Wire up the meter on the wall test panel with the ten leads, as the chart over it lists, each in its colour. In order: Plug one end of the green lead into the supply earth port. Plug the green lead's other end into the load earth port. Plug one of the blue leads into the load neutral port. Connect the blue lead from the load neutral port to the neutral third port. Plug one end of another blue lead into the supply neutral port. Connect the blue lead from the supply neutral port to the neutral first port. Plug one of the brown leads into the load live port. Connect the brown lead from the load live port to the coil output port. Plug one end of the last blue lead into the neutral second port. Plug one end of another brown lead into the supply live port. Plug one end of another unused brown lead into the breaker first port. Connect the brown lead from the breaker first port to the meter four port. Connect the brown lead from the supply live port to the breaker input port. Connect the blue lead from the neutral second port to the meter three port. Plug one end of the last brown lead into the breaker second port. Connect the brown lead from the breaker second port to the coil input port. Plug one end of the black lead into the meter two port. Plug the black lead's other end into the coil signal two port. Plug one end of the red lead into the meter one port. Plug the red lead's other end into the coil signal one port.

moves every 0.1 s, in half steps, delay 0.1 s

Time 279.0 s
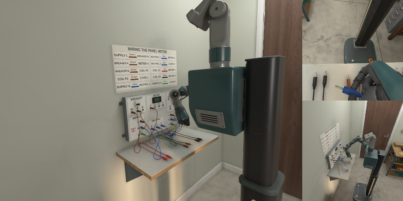C509 R552585506517587547526542413001t516535606i519556608m506545562r490543555l478542551e610508509

R460458500506446506500e476474501
R458462501505446503500
R458464501506446502500
R457466503504448501500
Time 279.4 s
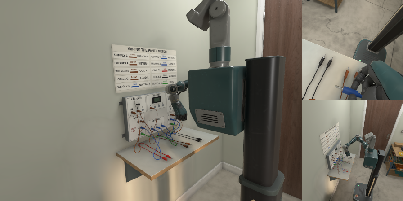C509 R543576507493585552556547432001t516535606i519556608m506545562r490543555l478542551e605502510

R455466506506448499500
R455470506507446500500
R456474509507446500500
R456476512508448498500e482482498
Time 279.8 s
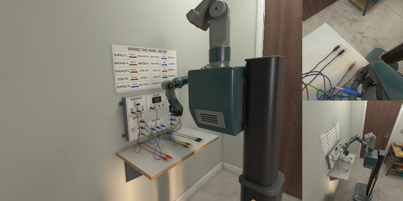C509 R532569509473583548578548461001t516535606i519556608m506545562r490543555l478542551e599499510

R457478515510448499500e485482497
R458482516512446500500e492488497
R459484519512448500500
R461488522512450503500
